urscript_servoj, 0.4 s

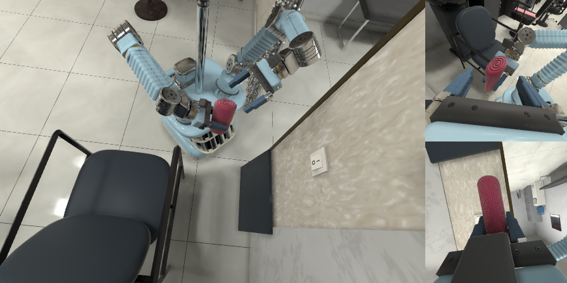R joints 4 -37 -2 131 42 51 103, 343 -182 805, 63 66 -41, -72 69 0, 44. L joints -28 19 23 69 24 76 125, 345 -144 938, -19 -80 -58, -97 23 0, 94. Torso joints 172. Camera 551 -495 1461, -24 32 -92, 63 77 10
servoj([0.0661, -0.6396, -0.0384, 2.2809, 0.7367, 0.8980, 1.7904]) # right
rq_move(135) # right
servoj([-0.4884, 0.3267, 0.4011, 1.2073, 0.4185, 1.3239, 2.1831]) # left
rq_move(0) # left
set_torso([0.172])

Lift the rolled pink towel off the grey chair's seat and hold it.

rq_move(159) # right
servoj([-0.5429, 0.3643, 0.4082, 1.3056, 0.4039, 1.1723, 2.1785]) # left
